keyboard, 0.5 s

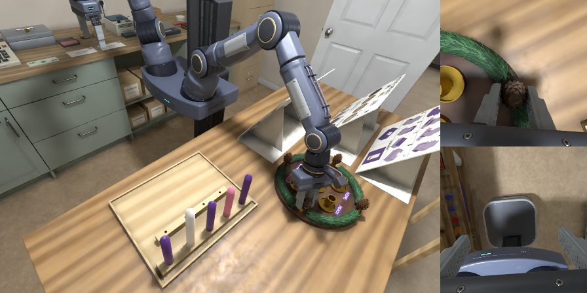R -417 307 818, 0 100 0, -72 0 70, 110. L 311 575 366, 7 96 -27, -97 0 -24, 31. Base. Camera 643, 6 69 72, 100 -9 0

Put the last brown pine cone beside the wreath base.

L> a1 z14
